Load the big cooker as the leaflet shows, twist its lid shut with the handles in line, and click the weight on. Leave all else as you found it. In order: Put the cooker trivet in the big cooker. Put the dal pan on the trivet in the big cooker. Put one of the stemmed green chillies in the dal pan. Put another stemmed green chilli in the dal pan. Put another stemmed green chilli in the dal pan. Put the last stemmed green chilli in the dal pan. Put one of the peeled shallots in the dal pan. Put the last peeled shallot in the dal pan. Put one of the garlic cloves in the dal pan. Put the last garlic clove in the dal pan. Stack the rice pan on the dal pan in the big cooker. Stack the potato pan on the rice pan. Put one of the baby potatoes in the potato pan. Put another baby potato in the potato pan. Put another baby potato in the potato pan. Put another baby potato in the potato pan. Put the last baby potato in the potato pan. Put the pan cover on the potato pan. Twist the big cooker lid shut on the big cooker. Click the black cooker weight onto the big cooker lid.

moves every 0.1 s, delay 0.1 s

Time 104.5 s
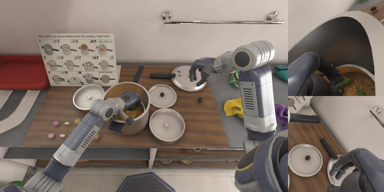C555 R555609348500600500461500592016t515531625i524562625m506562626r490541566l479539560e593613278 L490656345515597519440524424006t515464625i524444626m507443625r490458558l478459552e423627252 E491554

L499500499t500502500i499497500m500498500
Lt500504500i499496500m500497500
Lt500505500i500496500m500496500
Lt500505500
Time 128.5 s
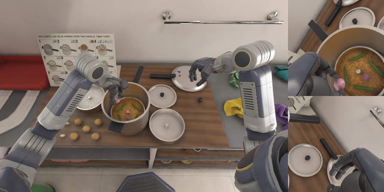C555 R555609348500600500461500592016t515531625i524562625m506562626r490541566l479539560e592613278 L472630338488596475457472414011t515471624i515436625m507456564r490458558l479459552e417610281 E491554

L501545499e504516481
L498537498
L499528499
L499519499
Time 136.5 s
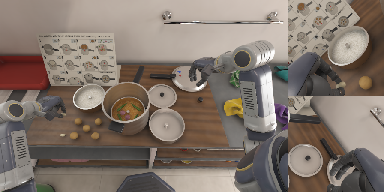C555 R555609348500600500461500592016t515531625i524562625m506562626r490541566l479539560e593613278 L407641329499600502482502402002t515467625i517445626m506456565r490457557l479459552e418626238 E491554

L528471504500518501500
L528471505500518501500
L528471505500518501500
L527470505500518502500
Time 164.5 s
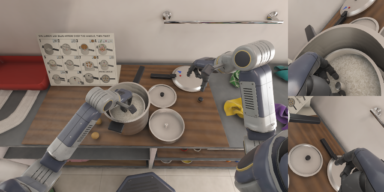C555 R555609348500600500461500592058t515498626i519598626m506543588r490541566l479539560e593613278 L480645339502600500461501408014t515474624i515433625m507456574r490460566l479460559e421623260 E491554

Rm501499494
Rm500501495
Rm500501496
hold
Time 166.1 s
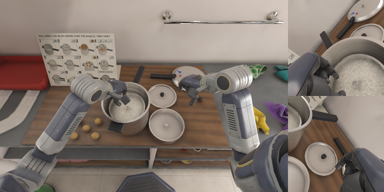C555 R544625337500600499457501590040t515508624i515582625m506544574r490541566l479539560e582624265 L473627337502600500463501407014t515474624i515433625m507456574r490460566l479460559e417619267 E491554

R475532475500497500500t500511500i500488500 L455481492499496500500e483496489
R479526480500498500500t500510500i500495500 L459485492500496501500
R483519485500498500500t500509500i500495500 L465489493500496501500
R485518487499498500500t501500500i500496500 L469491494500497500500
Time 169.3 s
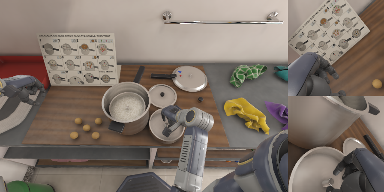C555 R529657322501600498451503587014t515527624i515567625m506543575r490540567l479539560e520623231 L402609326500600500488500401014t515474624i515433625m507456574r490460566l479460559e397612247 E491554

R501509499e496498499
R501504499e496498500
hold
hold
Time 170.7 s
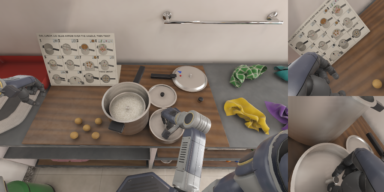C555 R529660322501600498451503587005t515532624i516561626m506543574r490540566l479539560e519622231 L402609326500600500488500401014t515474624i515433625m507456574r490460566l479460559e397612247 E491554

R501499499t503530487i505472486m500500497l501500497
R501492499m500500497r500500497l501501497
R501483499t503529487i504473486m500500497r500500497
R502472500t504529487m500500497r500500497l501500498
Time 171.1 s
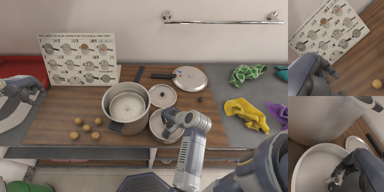C555 R529659322501600498451503587002t515534624i517558625m506544571r490540563l479540557e519622231 L402609326500600500488500401014t515474624i515433625m507456574r490460566l479460559e397612247 E491554

R501465500m500500497r500500497l500500498e512508511
R501467499i505473487m500500497l500500498e513509513
R501474499m500500497r500500497l500500498e514509512
R501485499e511506508
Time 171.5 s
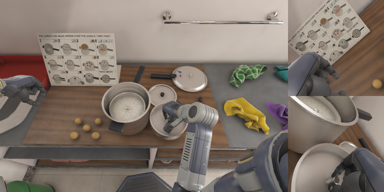C555 R529645322502600498451503587002t515534624i516558625m506544567r490540560l479540554e524625235 L402609326500600500488500401014t515474624i515433625m507456574r490460566l479460559e397612247 E491554

R501494499t505528487m500500497r500501498l500501498
hold
hold
R501490499m500501498r499501499l500501499
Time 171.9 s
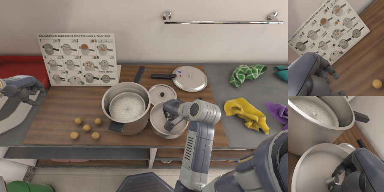C555 R529643322501600498451503587002t515535623i516559625m506544564r490541558l479541552e526626237 L402609326500600500488500401014t515474624i515433625m507456574r490460566l479460559e397612247 E491554

R501481499
R501479499
R502481499t504528488i506472486r500501499
R502483498e539509516
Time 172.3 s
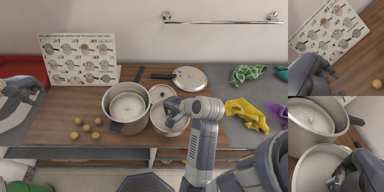C555 R529636322502600498451503587002t516535623i516559625m506545563r490542557l478542551e533629241 L402609326500600500488500401014t515474624i515433625m507456574r490460566l479460559e397612247 E491554

R502485497e563507519
R501481498e584501531
R501474500e580492543
R500470501e559485547
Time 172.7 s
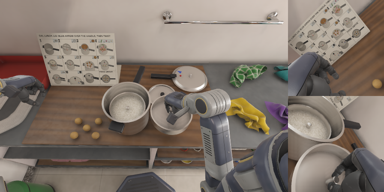C555 R529628322502600498451503587002t516535624i516559625m506545562r490542556l478542551e559632250 L402609326500600500488500401014t515474624i515433625m507456574r490460566l479460559e397612247 E492554

R497468501500499501500e542481550
R488463503500497501500e532474563
R477461506500495500500
R464472511500492500500
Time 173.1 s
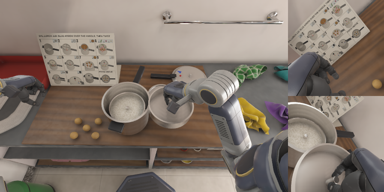C555 R523611324501600498447502585002t516535624i516559625m506545562r490542556l478542551e581619282 L402609326500600500488500401014t515474624i515433625m507456574r490460566l479460559e397612247 E492554

R454487514500489501500
R450498515501488502500
R450504514501488502500
R453508513501489501500e482490520
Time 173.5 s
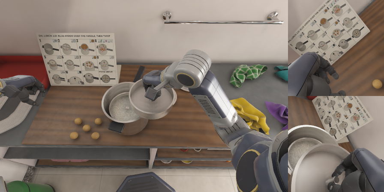C555 R505609329500600498435502576002t516535624i516559625m506545562r490542556l478542551e576613295 L402609326500600500488500401014t515474624i515433625m507456574r490460566l479460559e397612247 E492554

R456509513501490501500e483490518
R462508512501491501500
R469507510501492501500
R478506507501494501500
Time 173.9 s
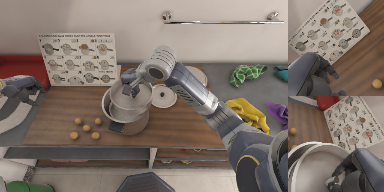C555 R487612335500600498425501566002t516535624i516559625m506545562r490542556l478542551e568608304 L402609326500600500488500401014t515474624i515433625m507456574r490460566l479460559e397612247 E491554

R485504505501496501500
R493501502
R499499500500499501500
hold
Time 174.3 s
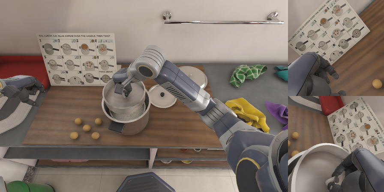C555 R480614337499600498421500562002t516535624i516559625m506545562r490542556l478542551e564607306 L402609326500600500488500401014t515474624i515433625m507456574r490460566l479460559e398612247 E491554

hold
hold
R502500499
R502507498502500498500
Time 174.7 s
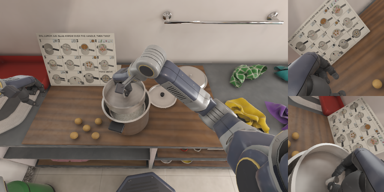C555 R481614337499600498421500562002t516535624i516559625m506545562r490542556l478542551e564608306 L402609326500600500488500401014t515474624i515433625m507456574r490460566l479460559e397612247 E491554

R503515498502500497500
R502523498502500498500
R502528499501500499500
R501527499
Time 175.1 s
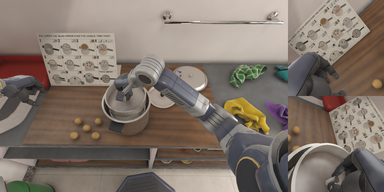C555 R481622337502600501421501562002t516535624i516559625m506545562r490542556l478542551e565610303 L402609326500600500488500401014t515474624i515433625m507456574r490460566l479460559e397612247 E491554

R501523499e504509489
R501517499e504505492
R501511499
R501508499
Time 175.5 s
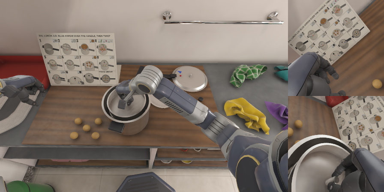C555 R481632337502600500421501562002t516535624i516559625m506545562r490542556l478542551e566615297 L402609326500600500488500401014t515474624i515433625m507456574r490460566l479460559e397613247 E492554

R501508499t502521492i504478491
R501504499t500507498i501492498
Rt500499500i500501500
Rt500498500i499502500
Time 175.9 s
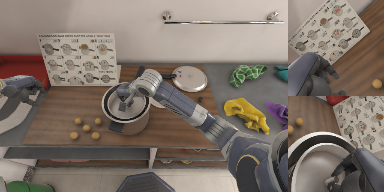C555 R481635337502600501421501562003t516534624i516560626m506545562r490542556l478542551e567616295 L402609326500600500488500401014t515474624i515433625m507456574r490460566l479460559e397613247 E491554

Rt500497500i499503500
Rt500496500i499503500
Rt500494500i500506499m500499505r500500503l500499501
R501500499i500504499m500499504r500499504l501498505
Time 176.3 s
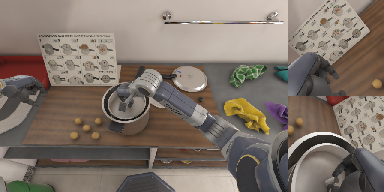C555 R481635337502600501421501562009t516530624i515563626m506545563r490542556l478542551e567616295 L402609326500600500488500401014t515474624i515433625m507456574r490460566l479460559e397613247 E491554

Ri500503500m500499508r500498507l500499504
Rm500500505l500499503
Rm500500504r500500504l500500502
Rm500501503r500500502
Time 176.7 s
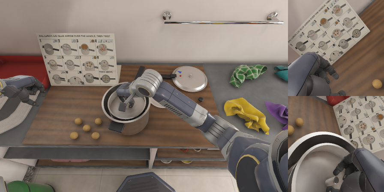C555 R481635337502600500421501562014t516526624i515567625m506543570r490540563l478540555e567616295 L402609326500600500488500401014t515474624i515433625m507456574r490460566l479460559e397613247 E491554

Rt499500501m500500502r500500502l501500502
Rm500500502
Rm500500502r500500502l500500502
R501498499r500500501 L502501499500499500500t500505500i500494500
R501489499 L505510500500497500500t500510500i500490500
R502479499 L509522501500496500500
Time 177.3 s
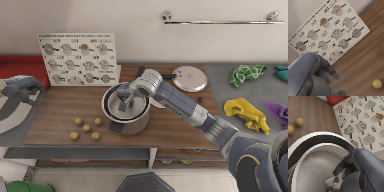C555 R481635337502600500421501562014t515526625i515567625m507544574r490540566l478540558e567616295 L402609326500600500488500401016t515475624i515432625m507456574r490460566l479460559e398613247 E491554

R506469500500501500500l501499501 L513533502501494500500
R512464501500503500500 L516540502501492500500m500500501
R528470503500505500500 L517544502501491500500
R543481505500508500500e522499494 L518546503501490501500
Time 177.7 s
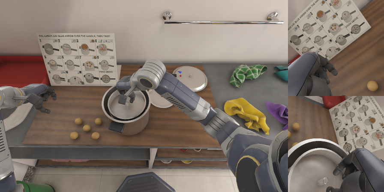C555 R484623337502600501423501563014t515526625i515567625m507544574r490540566l479539559e566612300 L407623327501600500497500400029t515484624i515423625m507456574r490460566l479460559e409621242 E492554

R551489507500510501500 L518545503501490501500
R552492507500510501500 L517541502501492501500
R552492507499509500500 L513533502500494500500
R551492507499509500500 L509525501500495500500
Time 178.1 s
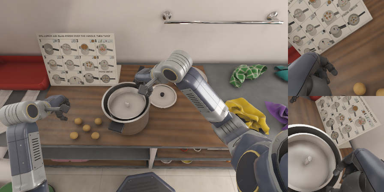C555 R503616340501600501432500573014t515526625i515567625m507544574r490540566l479539560e575614295 L413642328500600502511502401029t515484624i515423625m507456575r490460566l479460559e429630236 E491554

R550492507500510500500e519502482 L505514500
R550493506500510500500e519501483
R551492507500510500500 L500500499
R551492507500510500500
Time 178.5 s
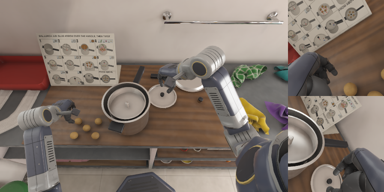C555 R526613343500600500443500582014t515526625i515567625m507544574r490540566l479539560e584615286 L416649329500600502516502401029t515484624i515423625m507456575r490460566l479460559e436631234 E492554

R549492507500510500500
R546493506500509500500
R538494504500507500500
R529495503500506500500
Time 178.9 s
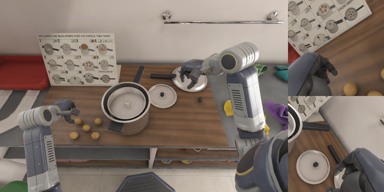C555 R547610347499600500456500590014t515526625i515567625m507544574r490540566l479539560e589615280 L416649329500600502516502401029t515484624i515423625m507456575r490460566l479460559e436631235 E491554

R516497502
R505499500
hold
hold
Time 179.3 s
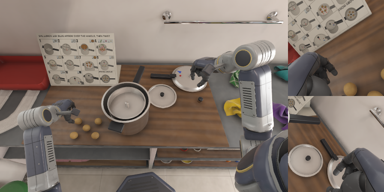C555 R555609348499600500461500592014t515526625i515567625m507544574r490540566l479539560e591615279 L416649329500600501516502401029t515484624i515423625m507456575r490460566l479460559e436631235 E491554

hold
hold
R499499499 L498499499
L498500499500499500500
R499499498
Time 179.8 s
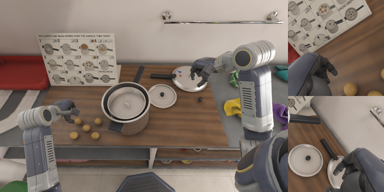C555 R555609348499600500461500592014t515526625i515567625m507544574r490540566l479539560e590614279 L416649329500600502516502401029t515484624i515423625m507456575r490460566l479460559e435631235 E491554

hold
L500499499
L500500499
L499507499
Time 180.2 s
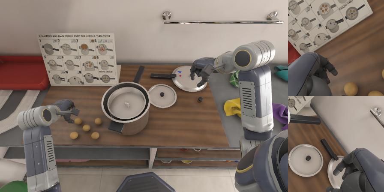C555 R555609348500600500460500592014t515526625i515567625m507544574r490540566l479539560e591615279 L416649329500600501516501401029t515484624i515423625m507456575r490460566l479460559e435631235 E491554

L499515500
L500521500
L500524500
L500521500
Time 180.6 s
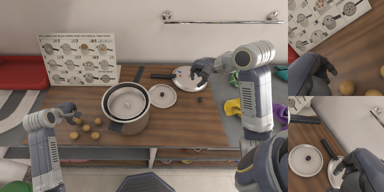C555 R555609348499600500460500592014t515526625i515567625m507544574r490540566l479539560e591615279 L415657329500600501516501401029t515484624i515423625m507456575r490460566l479460559e439632234 E492554

L500516499
L500512499
L499509499
hold
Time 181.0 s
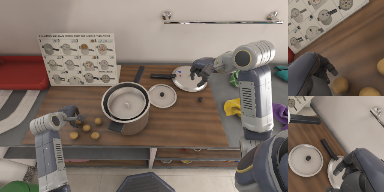C555 R555609348499600500460500592014t515526625i515567625m507544574r490540566l479539560e590615279 L415663330500600501516501401029t515484624i515423625m507456575r490460566l479460559e444632233 E491554

L500501499
hold
Lt500495500i500504500
hold
Lt500495500
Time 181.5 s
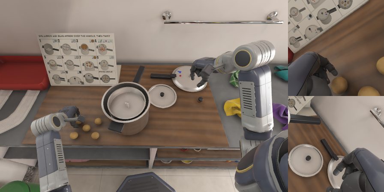C555 R555609348499600500460500592014t515526625i515567625m507544574r490540566l479539560e590615279 L415664330500600501516501401026t515482624i515424625m507456575r490460566l479460559e444632233 E491554

Lt500496500i500503500
Lt500496500i500503500
Li500503500
Lt500496500i500503500
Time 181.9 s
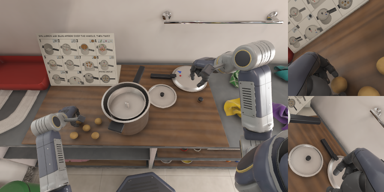C555 R555609348499600500460500592014t515526625i515567625m507544574r490540566l479539560e590615279 L415664330500600501516501401019t515477624i515428625m507456575r490460566l479460559e444632233 E491554

Lt500496500i500503500
Lt500496500i500503500
Lt500498500i500501500m500500499
Lt500494499i500506499m500500497r500500498l500500498
Lt501493498i501508498r500500497
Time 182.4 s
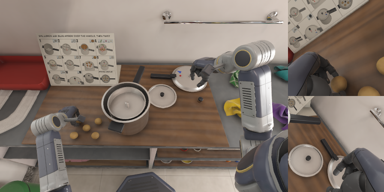C555 R555609348499600500460500592014t515526625i515567625m507544574r490540566l479539560e590615279 L415664330500600501516501401017t515475625i515430625m507456574r490460566l479460559e444632233 E491554

L500496499t501491498i501509498m500500497l501500497
L500488499t500491498m500500497r500500497
L500478499m500500497r500500497l501499498
L500469499m500500497l500500498e478498503
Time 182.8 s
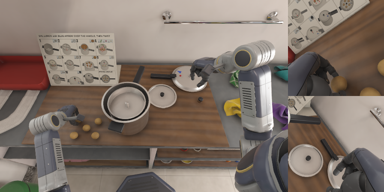C555 R555609348499600500460500592014t515526625i515567625m507544574r490540566l479539560e590615279 L415661330500600501516501401015t515474624i515431625m507456570r490460562l479460556e443632233 E491554

L499466499m500500497r500500497l500500498e473497504
L499471499e474497505
L500480499m500500497r500499497l500499498e482497504
Re503498500 L501490499e491498502
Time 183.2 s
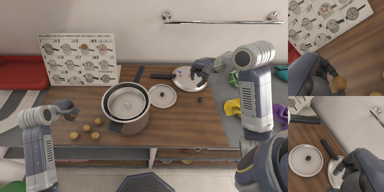C555 R555609348499600500460500592014t515526625i515567625m507544574r490540566l479539560e591615279 L415648330499600502517502401015t515474624i515431625m507456567r490460559l479460554e434631235 E491554

Lm500500497r500499498l500499498e497500500
hold
hold
L501489499501501500500m500499499r500499499l500499499
